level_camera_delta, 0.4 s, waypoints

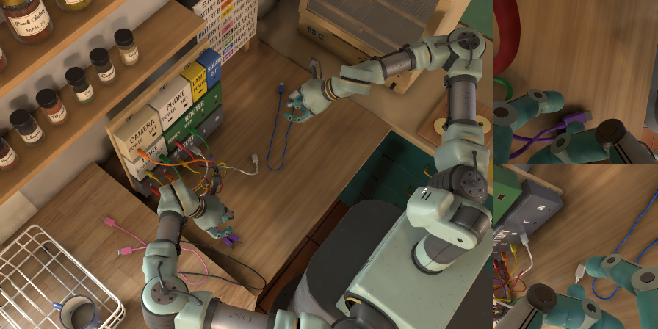R 144 1144 757, -62 77 16, 74 64 -19, 28, tips 0 29 102, 17 9 147, -16 9 147. L -14 1279 463, 55 83 6, 83 -55 9, 30, tips 0 -28 102, 18 -10 146, -18 -10 147. Base. Camera 1333, 2 89 45, 100 -2 0

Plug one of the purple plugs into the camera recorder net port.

R500500500500500500501t500500500i500500500m500500500 L527480509499517515501t500500500i500500500m500500500 B500500500
